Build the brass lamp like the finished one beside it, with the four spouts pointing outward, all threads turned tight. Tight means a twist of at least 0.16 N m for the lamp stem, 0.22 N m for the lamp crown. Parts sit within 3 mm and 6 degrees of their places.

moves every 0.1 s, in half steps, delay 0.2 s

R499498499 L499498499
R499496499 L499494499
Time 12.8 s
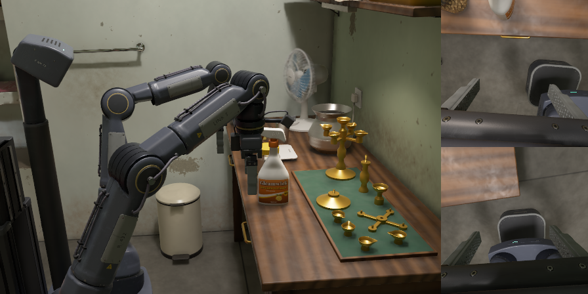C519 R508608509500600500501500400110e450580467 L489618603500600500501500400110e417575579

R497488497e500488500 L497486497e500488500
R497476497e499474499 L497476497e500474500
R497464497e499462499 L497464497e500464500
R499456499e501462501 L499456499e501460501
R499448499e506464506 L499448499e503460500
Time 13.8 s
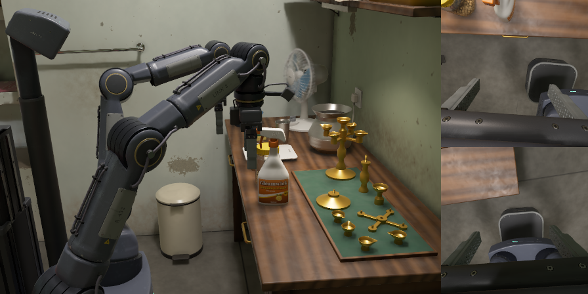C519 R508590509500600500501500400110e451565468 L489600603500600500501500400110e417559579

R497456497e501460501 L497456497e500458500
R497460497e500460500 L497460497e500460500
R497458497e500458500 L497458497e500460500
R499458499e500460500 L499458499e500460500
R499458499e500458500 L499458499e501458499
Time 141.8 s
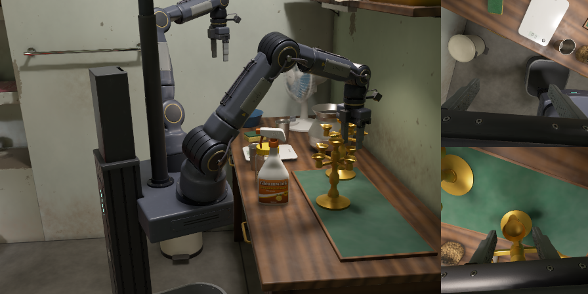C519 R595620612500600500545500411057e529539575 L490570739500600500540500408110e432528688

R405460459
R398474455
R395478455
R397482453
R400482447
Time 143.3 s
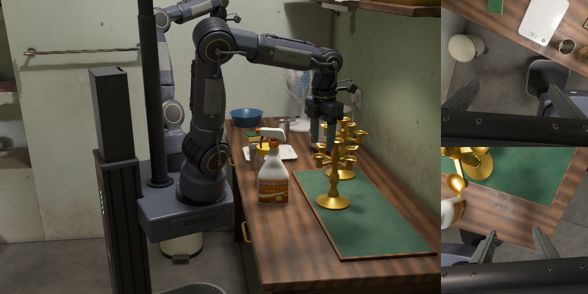C519 R562604559500600500545500411057e489527538 L490570739500600500540500408110e432528688

hold
hold
hold
hold
hold
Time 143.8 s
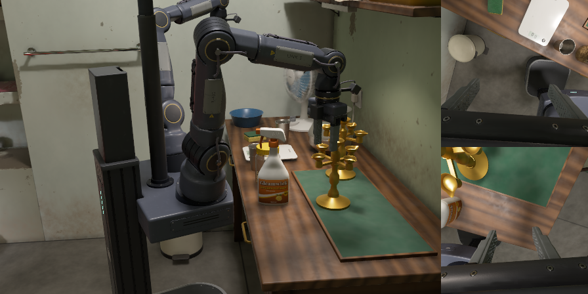C519 R563604557500600500545500411057e489527538 L490570739500600500540500408110e432528688

hold
hold
hold
hold
hold
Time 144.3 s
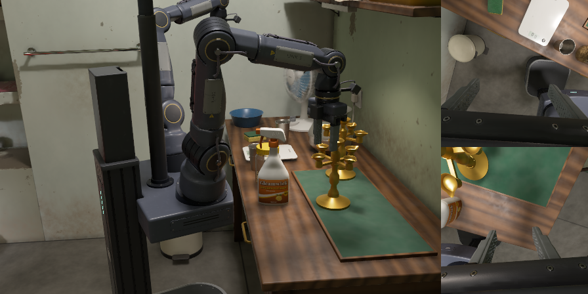C519 R563604558500600500545500411057e489527538 L490570739500600500540500408110e432528688

done
